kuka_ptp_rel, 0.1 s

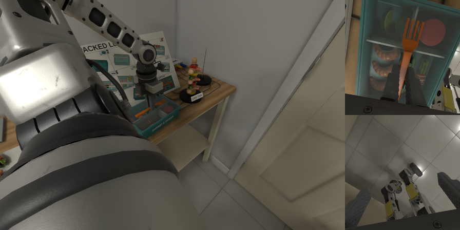R joints 149 64 -121 118 -59 100 -100, 330 -279 268, 0 0 -100, -50 -87 0, 110. L joints 15 129 -52 121 115 -47 12, 230 491 74, 0 0 -100, 26 -97 0, 11. Torso joints 405. Base. Head 59 43. Camera 82 71 424, 38 63 -68, 86 -51 0

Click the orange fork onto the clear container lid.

R: PTP_REL {A1 0.09, A2 0.18, A3 0.01, A4 0.11, A5 -0.01, A6 0.08, A7 0.00}
L: PTP_REL {A1 1.66, A2 1.48, A3 -1.86, A4 1.64, A5 -0.42, A6 2.06, A7 -0.20}
L: GRIP(0.0)
